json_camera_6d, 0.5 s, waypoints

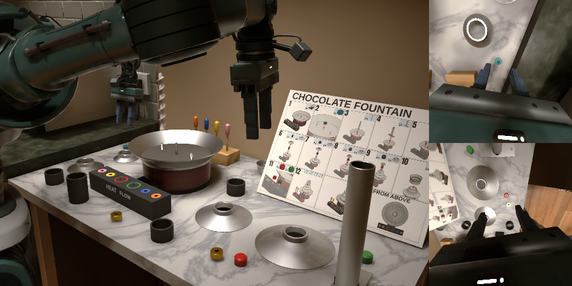R 81 -29 726, 7 96 28, -42 29 -86, 63. L -317 -76 1415, -13 98 15, -84 -19 51, 42. Base. Camera 487, 1 -95 -32
{"right": {"position": [0.081, -0.029, 0.726], "rotation": [0.907, 0.058, -0.418, -0.417, 0.285, -0.863], "gripper": 0.063}, "left": {"position": [-0.317, -0.076, 1.415], "rotation": [-0.530, 0.063, -0.846, -0.838, -0.188, 0.512], "gripper": 0.042}, "base": [0.000, 0.000, 0.000]}

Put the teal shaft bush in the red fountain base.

{"right": {"position": [0.081, -0.029, 0.726], "rotation": [0.907, 0.060, -0.417, -0.416, 0.282, -0.865], "gripper": 0.063}, "left": {"position": [-0.316, -0.047, 1.426], "rotation": [-0.452, 0.023, -0.892, -0.882, -0.164, 0.442], "gripper": 0.042}, "base": [-0.001, 0.000, 0.000]}
